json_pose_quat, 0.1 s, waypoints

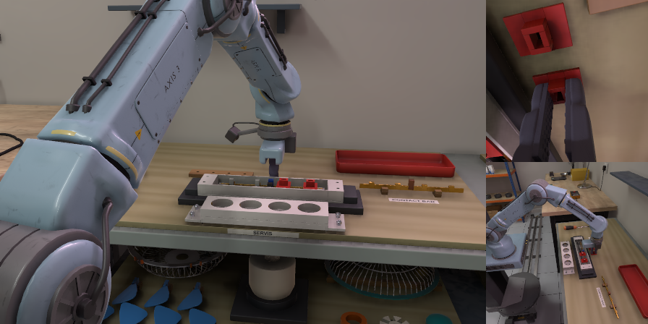R 662 -154 29, 0 0 -100, 100 0 0, 11. Base. Camera -241 -236 367, 94 15 -32, 16 -99 -1
{"arm": {"position": [0.662, -0.154, 0.029], "rotation": [0.001, 0.708, 0.707, -0.001], "gripper": 0.011}, "base": [0.000, 0.000, 0.000]}

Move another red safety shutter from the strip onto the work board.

{"arm": {"position": [0.661, -0.154, 0.030], "rotation": [-0.002, 0.710, 0.704, -0.002], "gripper": 0.022}, "base": [0.000, 0.001, 0.000]}
